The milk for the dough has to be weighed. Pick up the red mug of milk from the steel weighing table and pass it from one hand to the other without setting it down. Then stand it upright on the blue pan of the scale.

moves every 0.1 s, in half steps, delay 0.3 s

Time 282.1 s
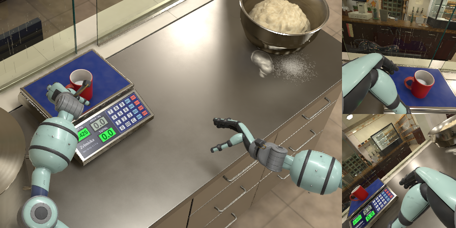C551 R566860526409539512513500599096t515488623i521606624m504606626r488607621e678840451 L452847550534577554584500446096t515512623i521394624m504394625r487393622e441835429

hold
hold
hold
hold
hold
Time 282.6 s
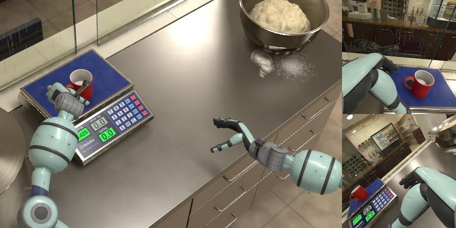C551 R566860526409539512513500599096t515488623i521606624m504606626r488607621e678840451 L452847550534577554584500446096t515512623i521394624m504394625r487393622e441835429

hold
hold
hold
hold
hold
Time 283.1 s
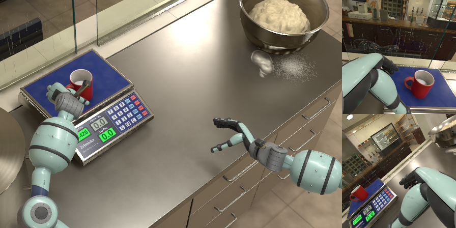C551 R566860526409539512513500599096t515488623i521606624m504606626r488607621e678840451 L452847550534577554584500446096t515512623i521394624m504394625r487393622e441835429

done
